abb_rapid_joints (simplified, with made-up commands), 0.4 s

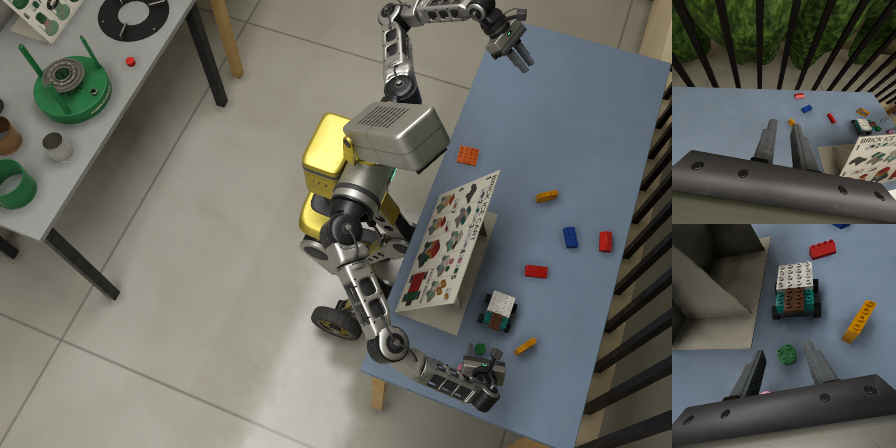R joints 68 46 -93 50 -41 80 -113, 487 -273 59, -15 73 -67, 98 20 0, 52. L joints 106 118 -70 124 -70 68 -7, 334 436 409, 79 -21 -58, -26 -97 0, 20. Torso joints 388. Base. Camera 359 -819 1914, -20 37 -91, 92 39 -4
T_ROB_R: MoveAbsJ [67.8,46.0,-92.5,49.5,-41.4,79.6,-113.2], v10, fine, tool0;
T_ROB_R: g_MoveTo 52.2;
T_ROB_L: MoveAbsJ [105.8,118.5,-70.4,123.7,-70.4,67.6,-6.7], v10, fine, tool0;
T_ROB_L: g_MoveTo 20.0;
Set_torso [387.9];
Set_base [0.0,0.0,0.0];

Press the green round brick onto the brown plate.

T_ROB_R: MoveAbsJ [66.6,44.9,-92.4,48.9,-41.4,78.5,-113.7], v30, fine, tool0;
Set_base [-0.2,0.0,0.0];
